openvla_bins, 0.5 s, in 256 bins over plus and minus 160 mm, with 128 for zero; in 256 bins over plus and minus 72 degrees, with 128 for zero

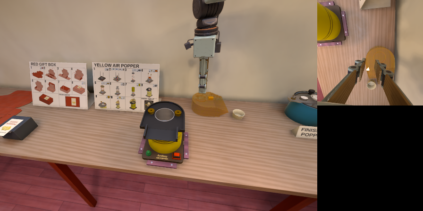R 221 -94 712, 13 81 57, 35 -58 74, 33. Base. Camera 545, -3 -78 -62

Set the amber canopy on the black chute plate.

173 133 163 127 110 111 48 128 128 128
